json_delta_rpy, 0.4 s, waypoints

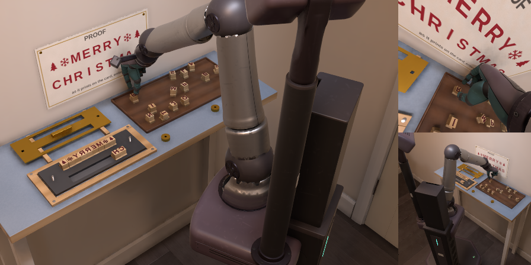R 511 -210 56, -1 0 -100, 87 -50 -1, 12, tips 15 28 125, 16 66 126, 6 44 74, -10 40 66, -22 39 59. Base. Camera -205 874 1013, 31 -68 -66, -90 -43 2

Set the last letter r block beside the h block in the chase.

{"arm": {"position": {"x": -0.4, "y": 0.4, "z": -8.4}, "rotation": {"roll": -0.3, "pitch": -0.4, "yaw": -0.5}, "grip": 0.12, "thumb": {"thumb_x": -0.1, "thumb_y": 0.1, "thumb_z": 0.0}, "index": {"index_x": -0.1, "index_y": -0.3, "index_z": -0.1}, "middle": {"middle_x": -0.1, "middle_y": 0.2, "middle_z": 0.1}, "ring": {"ring_x": 0.0, "ring_y": 0.1, "ring_z": 0.1}, "little": {"little_x": 0.2, "little_y": 0.0, "little_z": 0.0}}, "base": {"forward": 0.0, "left": 0.1, "turn_left": 0.0}}
